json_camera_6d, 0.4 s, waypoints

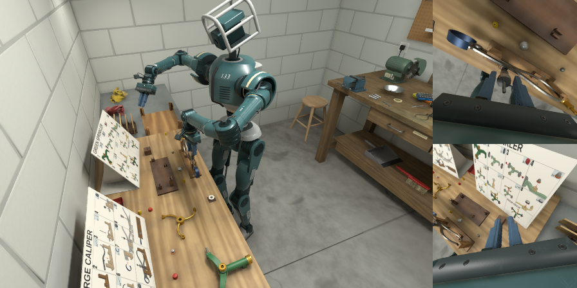R -432 -228 1392, -25 96 -9, -92 -21 34, 13. L -126 37 1265, 1 81 59, -62 -46 64, 35. Base. Camera 896, -2 -81 -58
{"right": {"position": [-0.432, -0.228, 1.392], "rotation": [-0.309, -0.172, -0.935, -0.917, -0.208, 0.341], "gripper": 0.013}, "left": {"position": [-0.126, 0.037, 1.265], "rotation": [-0.785, 0.374, -0.493, -0.619, -0.457, 0.639], "gripper": 0.035}, "base": [0.000, 0.000, 0.000]}

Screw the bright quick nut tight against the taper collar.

{"right": {"position": [-0.432, -0.228, 1.392], "rotation": [-0.309, -0.172, -0.935, -0.917, -0.208, 0.341], "gripper": 0.013}, "left": {"position": [-0.127, 0.037, 1.265], "rotation": [-0.207, 0.578, -0.789, -0.978, -0.106, 0.178], "gripper": 0.016}, "base": [0.000, 0.000, 0.000]}
